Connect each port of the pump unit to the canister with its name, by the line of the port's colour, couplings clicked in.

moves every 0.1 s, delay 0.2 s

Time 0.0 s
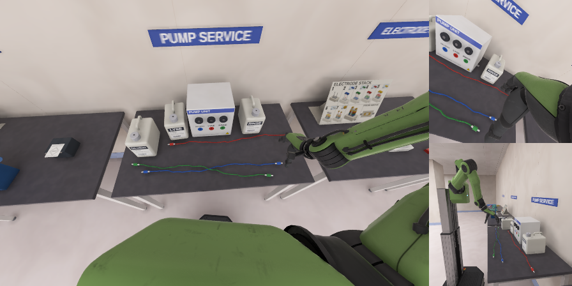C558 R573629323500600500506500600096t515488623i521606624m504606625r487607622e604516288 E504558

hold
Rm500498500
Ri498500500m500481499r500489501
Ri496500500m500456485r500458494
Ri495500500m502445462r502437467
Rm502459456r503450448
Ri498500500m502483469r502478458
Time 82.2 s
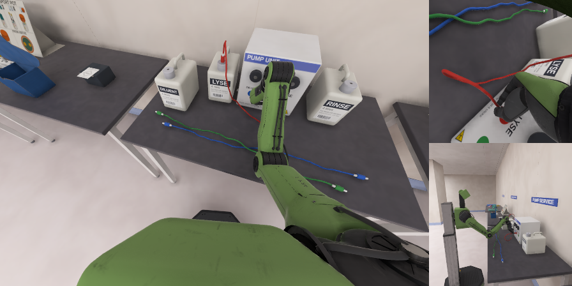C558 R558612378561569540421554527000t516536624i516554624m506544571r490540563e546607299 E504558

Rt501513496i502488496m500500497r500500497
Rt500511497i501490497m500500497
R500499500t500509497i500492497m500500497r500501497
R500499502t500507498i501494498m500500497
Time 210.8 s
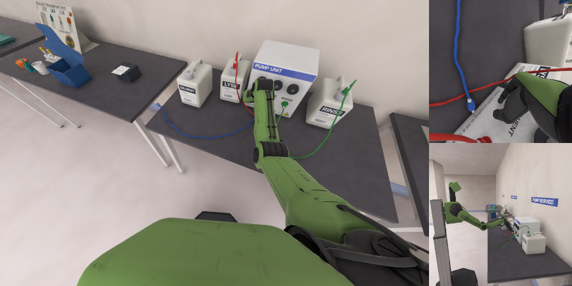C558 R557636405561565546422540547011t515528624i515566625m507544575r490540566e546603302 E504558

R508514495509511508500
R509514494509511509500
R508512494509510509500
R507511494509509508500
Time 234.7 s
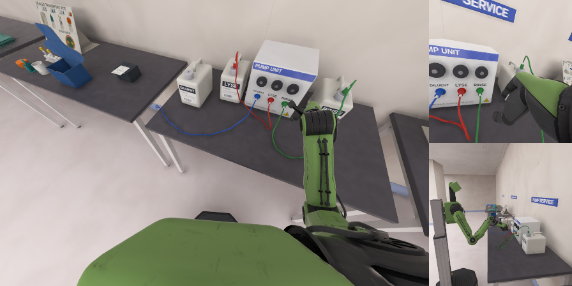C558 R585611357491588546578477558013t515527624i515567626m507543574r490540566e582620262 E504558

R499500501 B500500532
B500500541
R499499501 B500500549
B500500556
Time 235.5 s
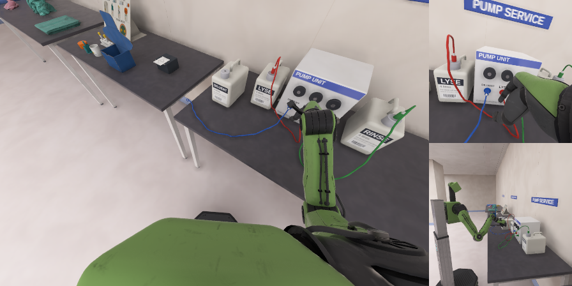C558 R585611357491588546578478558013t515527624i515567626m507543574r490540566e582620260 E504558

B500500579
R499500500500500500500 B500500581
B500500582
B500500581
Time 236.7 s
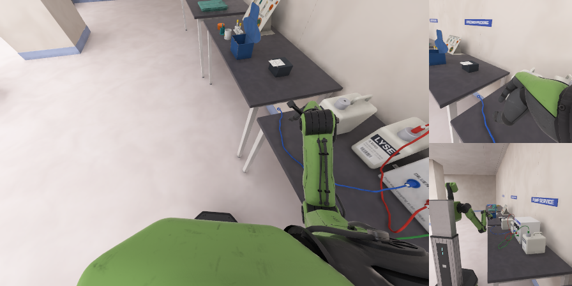C558 R585611357491588546578478558013t515527624i515567626m507543574r490540566e581620263 E504558

B500500531
R501500499 B500500522
B500500512
hold
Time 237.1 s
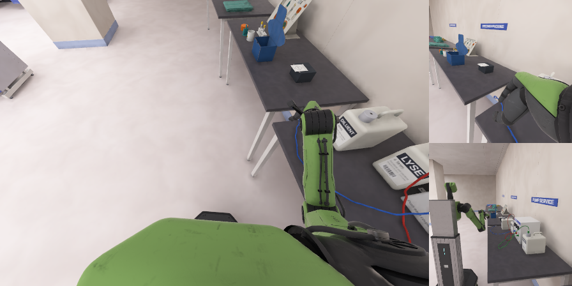C558 R585611357491588546578478558013t515527624i515567626m507543574r490540566e581620262 E504558

hold
R508506502500503502500 B500500500
R516513505500507504500
R522518506501509506500
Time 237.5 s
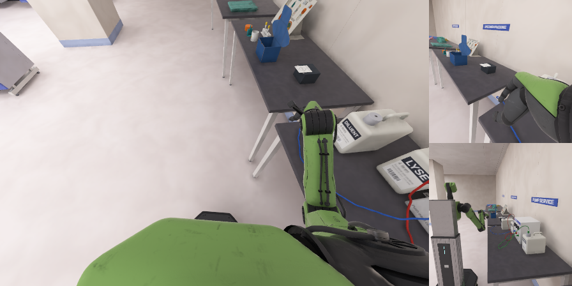C558 R586611357491588546579478558013t515527624i515567626m507543574r490540566e581620262 E504558

R526520506502511506500
R529522506502512507500
R532525506502514508500
R534527505502515508500
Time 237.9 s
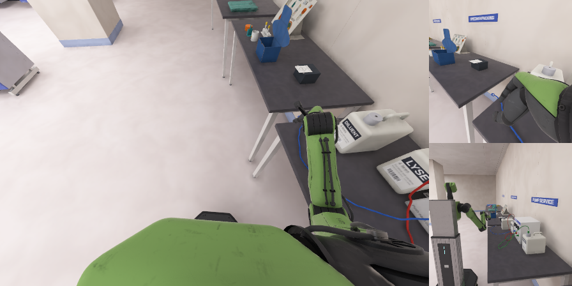C558 R597620361490586550589486543013t515527624i515567626m507543574r490540566e586618260 E504558

R535526504502515508500
R533524502503514507500
R529522501503512507500
R525519500502511506500
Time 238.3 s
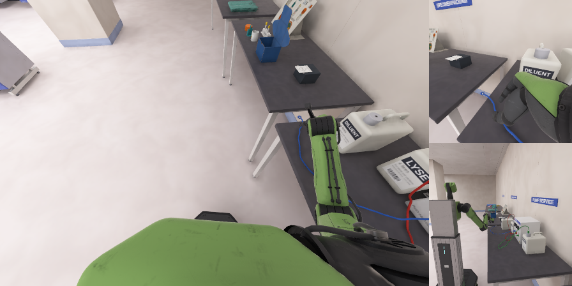C558 R611632363490583555597497522013t515527624i515567626m507543574r490540566e589616260 E504558

R522516500502509505500
R518512500502507504500
R513509499501506503500
R507505499
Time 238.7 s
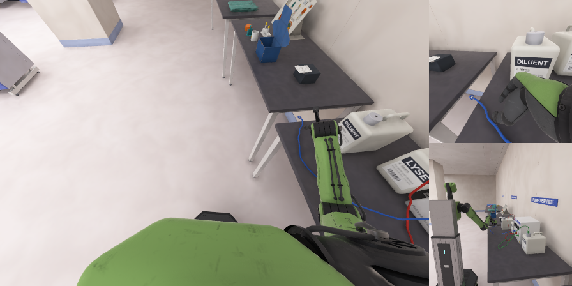C558 R621640364492581559600504508013t515527624i515567626m507543574r490540566e591615260 E504558

hold
hold
hold
R504502507t500498500i500502499
R508504515499499500500
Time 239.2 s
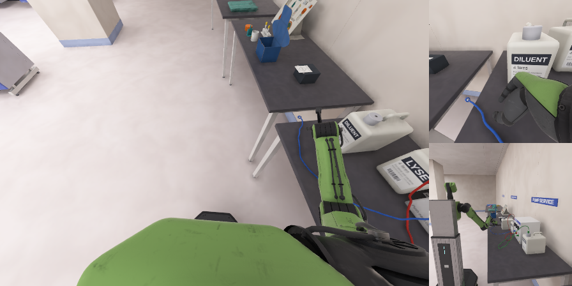C558 R623641364493580559600505505013t515527624i515567626m507543574r490540566e591615261 E504558

R510506521498498500500i500502500
R510507523497497500500
R509507526497496500500
R508507529497495500500
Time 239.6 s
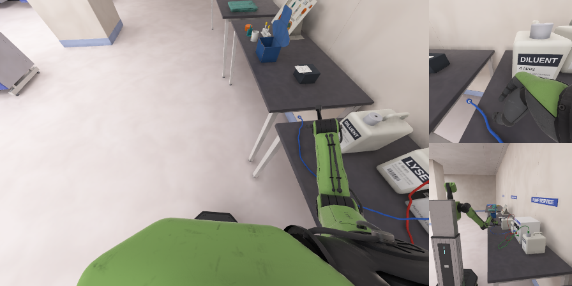C558 R626643370491582557600505508016t515525624i515569625m507543574r490540566e589612270 E504558

R505506530497494500500
R501506529497493500500
R499507524497494500500
R497509518498495500500
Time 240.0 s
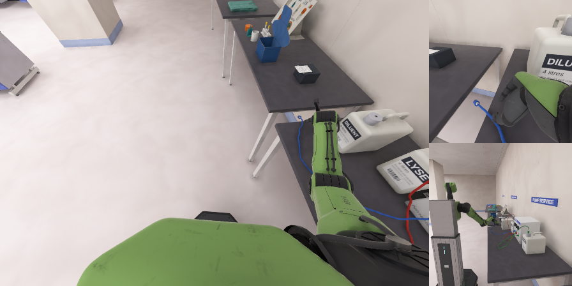C558 R628647383487584552599506515016t515525624i515569626m507543574r490540566e585605285 E504558

R498512511499496500500
R499514506500498501500
R500512502
R500509501
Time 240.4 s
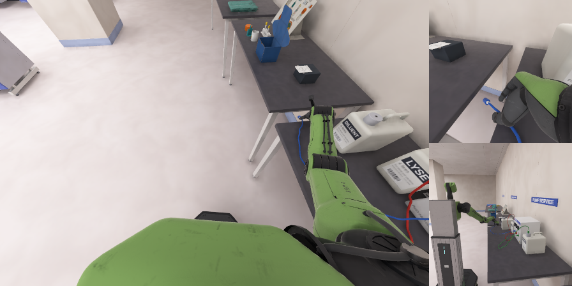C558 R627652390482586548597507522016t515525624i515569626m507543574r490540566e582598294 E504558

R500505500
R500502500500500500500
R500500499
hold
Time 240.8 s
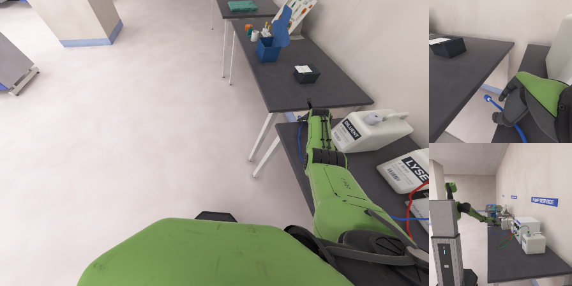C558 R627655391481585549597508523016t515525624i515569626m507543574r490540566e582597295 E504558

hold
Rt500504500i500495500
R500500500
Rt499504500i500494500
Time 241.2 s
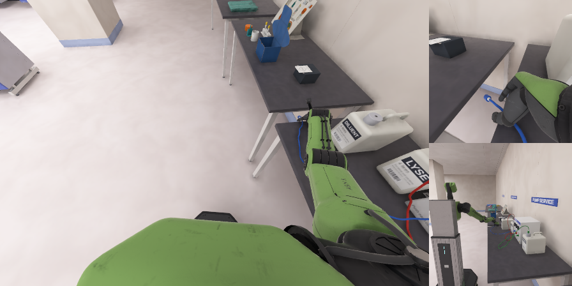C558 R627655391481585549597508523016t516525624i515569626m507543574r490540566e582597295 E504558

Rt499504500i500494500
Ri500494500
Rt500504500i501494500
Rt500504500i501494500
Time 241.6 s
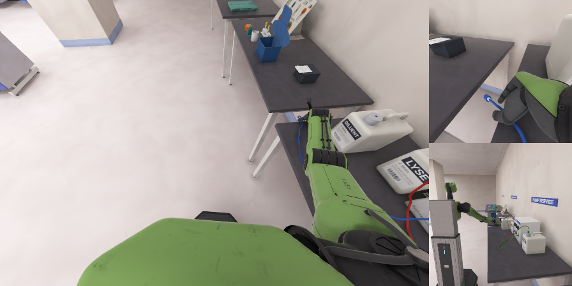C558 R627655391481585549597508523008t516530624i515561626m507543574r490540566e582597295 E504558

Rt500504500i501494500
Rt499504500i500494499
Rt499505500i501493499
Rt499505500i501493499
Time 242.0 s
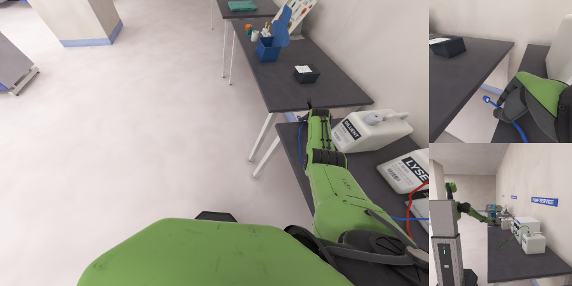C558 R627655391481585549597508523001t516533624i516555626m507543574r490540566e582597295 E504558

Rt500506500
Rt500507499i501493498
Rt501518493i503482493m500500499r500500499
Rt504533484i507467482m500500497r500500497
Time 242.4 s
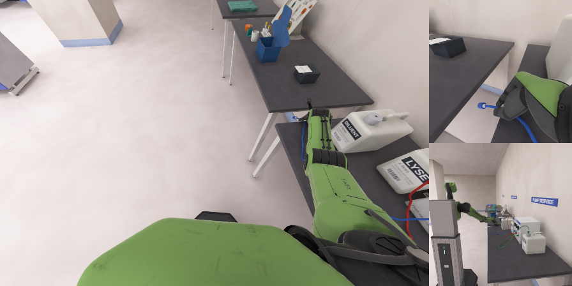C558 R627655391481585549597508523000t515535626i516553626m507543574r490540566e582597295 E504558

Rt505544474i509456470
Rm500500497r500500497
Rm500500497r500500497
Ri510457471m500500497
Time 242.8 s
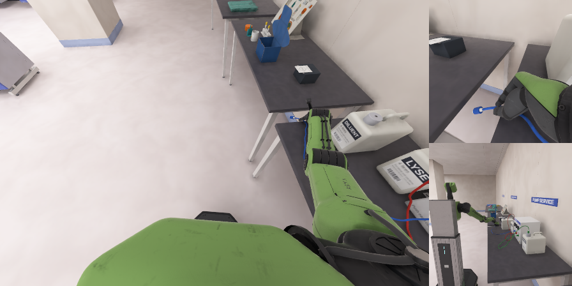C558 R627655391481585549597508523000t515536625i517552626m507543571r490540563e582597295 E504558

Rt506543475m500500497r500500497
Rm500500497r500501497
R500499500m500500497
R501494499500499498500m500500497r500501498
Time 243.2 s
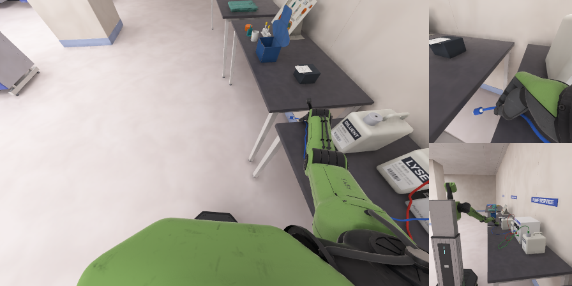C558 R627655391481585549597508523000t515537625i516552626m507543568r490540560e582597295 E504558

R501489497501498497500r500501498
R500484494501499496500m500501498
R499480490502500496500r500501499
R499479484506502497500m500501499r500501499
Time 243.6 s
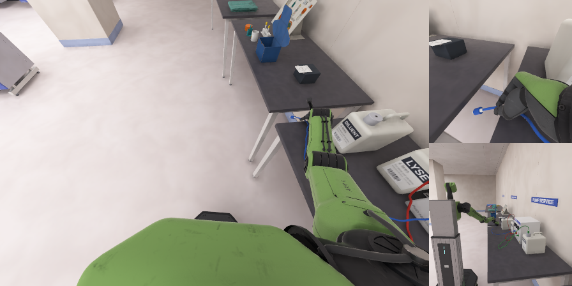C558 R627652390484586549597505524000t515537625i516552626m507544564r490542557e583601291 E504558

R498481478508504498500
R498486472509505500500r500501500
R498491468509505500500
R498496466508504500500
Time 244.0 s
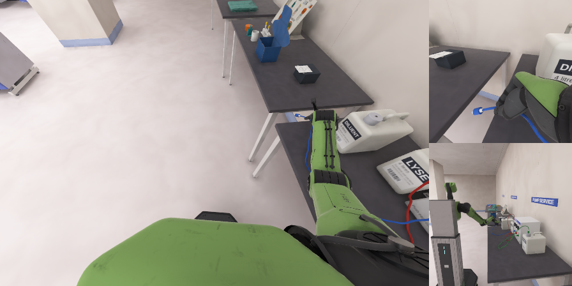C558 R627643382489581557598499520000t515537625i516552626m507545563r490543556e587610275 E504558

R498499466507503500500
R498505466505501500500
R499510467504500500500
R499512470503499501500
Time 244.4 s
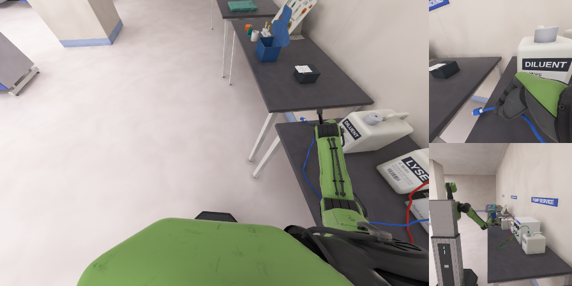C558 R627641367492574567599497515000t515537625i516553626m507545563r490543556e594614256 E504558

R499513473502499501500
R499514478501498501500
R500514482
R501512486500498501500
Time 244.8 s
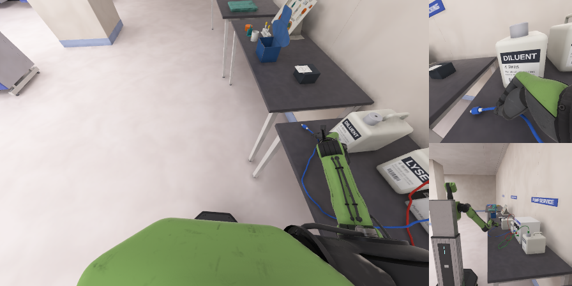C558 R627646354491571569599497515000t515537625i516553626m507545563r490543556e599613242 E504558

R500509490
R500506494
hold
hold
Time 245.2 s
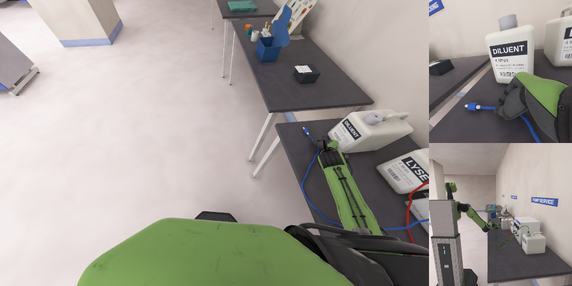C558 R628651349489571570598498518000t515537625i516553626m507545563r490543556e600612237 E504558

R499500500
Rt506542476i510457472
Rt504532484i507469482m500500502r500499502
Rt501509496i501494496m500499507r500499505
